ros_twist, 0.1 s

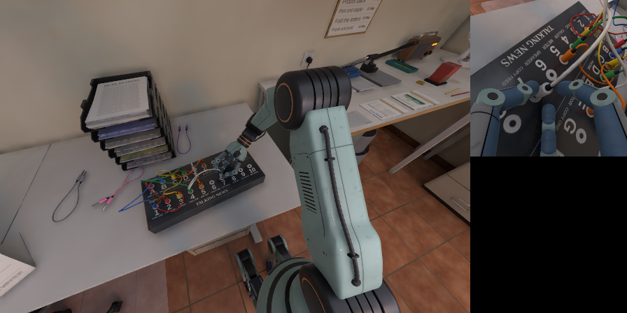R 416 117 823, -29 74 -61, 92 39 4, 28, tips 0 -22 147, 18 10 147, -20 11 147. Base. Camera 53 184 1394, 58 -21 -79, -34 -94 0

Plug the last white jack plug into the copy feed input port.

twist: {linear: {x: -0.016, y: 0.003, z: -0.003}, angular: {x: -1.05, y: -0.37, z: 0.00}}
gripper: {position: 0.024}
thumb: {thumb_x: 0.000, thumb_y: 0.013, thumb_z: -0.006}
index: {index_x: 0.000, index_y: 0.000, index_z: 0.000}
middle: {middle_x: 0.011, middle_y: -0.008, middle_z: -0.002}
cmd_vel: {linear: {x: 0.000, y: 0.000}, angular: {z: 0.00}}
